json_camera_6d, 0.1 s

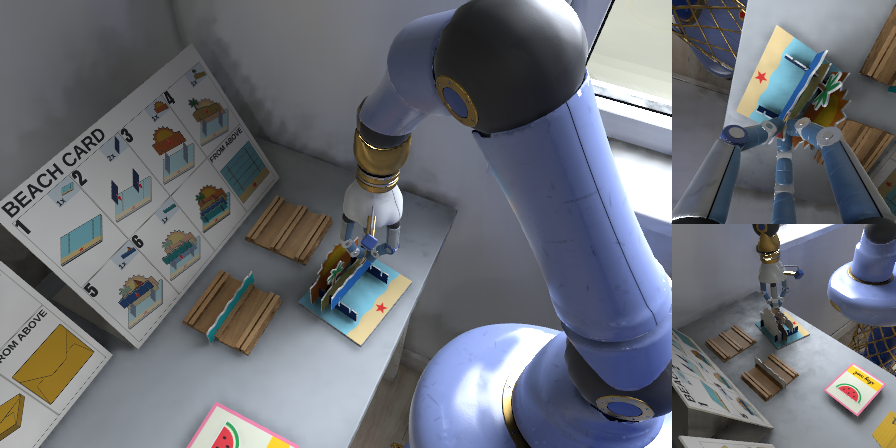R 49 43 854, -6 70 71, -80 -46 39, 0, tips 0 -9 146, 5 4 146, -6 4 145. Camera 796, 0 -61 -79
{"arm": {"position": [0.049, 0.043, 0.854], "rotation": [-0.602, 0.545, -0.583, -0.796, -0.461, 0.392], "gripper": 0.000, "thumb": [0.000, -0.009, 0.146], "index": [0.005, 0.004, 0.146], "middle": [-0.006, 0.004, 0.145]}}

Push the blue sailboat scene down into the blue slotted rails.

{"arm": {"position": [0.049, 0.048, 0.862], "rotation": [-0.603, 0.544, -0.584, -0.796, -0.461, 0.393], "gripper": 0.000, "thumb": [0.000, 0.004, 0.139], "index": [-0.008, -0.005, 0.136], "middle": [0.008, -0.005, 0.136]}}
